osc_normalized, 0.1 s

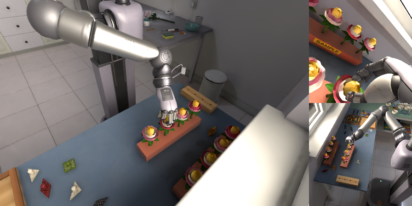R 516 -145 146, 0 1 -100, 89 -45 0, 18, tips 13 24 105, 20 54 106, 6 54 105, -8 34 51. Base. Camera 723 -423 549, -51 50 -70, 66 75 6

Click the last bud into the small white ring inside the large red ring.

[0.000, 0.000, 0.000, 0.000, 0.000, 0.000, 0.93, 0.000, 0.000, 0.000, 0.000, 0.000, 0.000, 0.000, 0.000, 0.000, 0.000, 0.003, -0.008, 0.000, 0.000, 0.000]
